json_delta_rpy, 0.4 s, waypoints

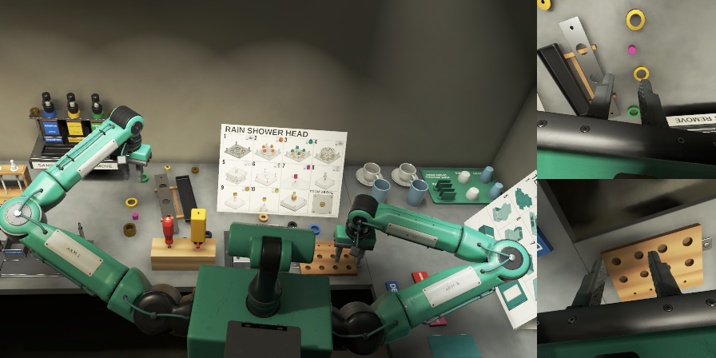R 342 -250 116, 1 0 -100, 0 100 0, 50. L 507 415 202, -1 0 -100, 14 99 0, 30. Base. Camera -611 53 1306, 73 -3 -69, 5 -99 9

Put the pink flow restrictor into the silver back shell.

{"right": {"position": {"x": 0.2, "y": 0.0, "z": -0.2}}, "left": {"position": {"x": 8.6, "y": 13.4, "z": -135.2}, "rotation": {"roll": 0.3, "pitch": -0.3, "yaw": 3.2}}}
